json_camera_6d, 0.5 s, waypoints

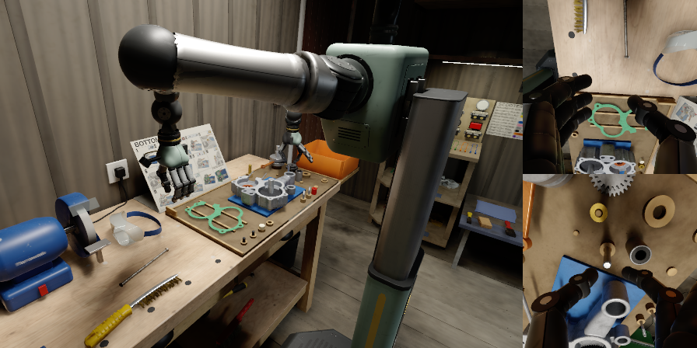R 142 -69 1448, -3 92 40, 99 8 -10, 28, tips 0 -23 145, 23 102 129, 0 22 146, -23 102 129. L -253 50 853, -4 92 40, -79 -27 55, 42, tips 0 31 144, 23 -30 146, 0 -29 146, -23 -29 146. Base. Camera 632, 4 -91 -40
{"right": {"position": [0.142, -0.069, 1.448], "rotation": [0.119, -0.391, 0.913, 0.992, 0.079, -0.095], "gripper": 0.028, "thumb": [0.000, -0.023, 0.145], "index": [0.023, 0.102, 0.129], "middle": [0.000, 0.022, 0.146], "ring": [-0.023, 0.102, 0.129]}, "left": {"position": [-0.253, 0.050, 0.853], "rotation": [-0.609, 0.296, -0.736, -0.792, -0.271, 0.547], "gripper": 0.042, "thumb": [0.000, 0.031, 0.144], "index": [0.023, -0.030, 0.146], "middle": [0.000, -0.029, 0.146], "ring": [-0.023, -0.029, 0.146]}, "base": [0.000, 0.000, 0.000]}

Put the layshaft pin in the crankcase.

{"right": {"position": [0.139, -0.044, 1.461], "rotation": [0.118, -0.391, 0.913, 0.992, 0.078, -0.095], "gripper": 0.028, "thumb": [0.000, -0.023, 0.145], "index": [0.023, 0.102, 0.129], "middle": [0.000, 0.022, 0.146], "ring": [-0.023, 0.102, 0.129]}, "left": {"position": [-0.253, 0.050, 0.854], "rotation": [-0.609, 0.296, -0.736, -0.792, -0.270, 0.547], "gripper": 0.042, "thumb": [0.000, 0.031, 0.144], "index": [0.023, -0.029, 0.146], "middle": [0.000, -0.029, 0.146], "ring": [-0.023, -0.029, 0.146]}, "base": [0.000, 0.000, 0.000]}
